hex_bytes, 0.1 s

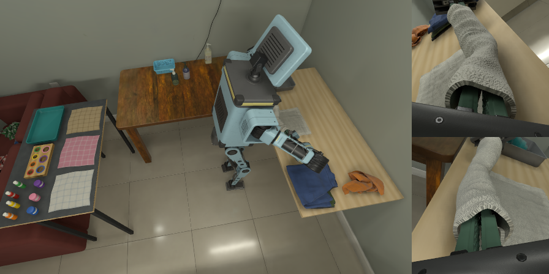R 535 1330 924, -14 33 93, 81 -51 30, 5. L 506 1334 1100, 14 34 -93, -71 69 14, 7. Base. Camera 2207, -3 83 55, 100 4 0

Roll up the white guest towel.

7DE7BB8218387AA802F597F084A8247B57B27E4F32800800800
